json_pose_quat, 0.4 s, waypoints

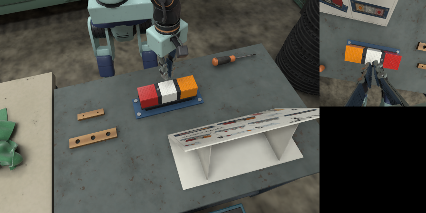R 468 178 177, 0 0 -100, 57 -82 0, 7. Camera 908 128 720, -50 2 -86, 10 99 -4
{"arm": {"position": [0.468, 0.178, 0.177], "rotation": [0.002, 0.954, 0.299, 0.000], "gripper": 0.007}}

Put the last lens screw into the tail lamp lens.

{"arm": {"position": [0.466, 0.206, 0.172], "rotation": [-0.001, 0.877, 0.480, -0.001], "gripper": 0.000}}
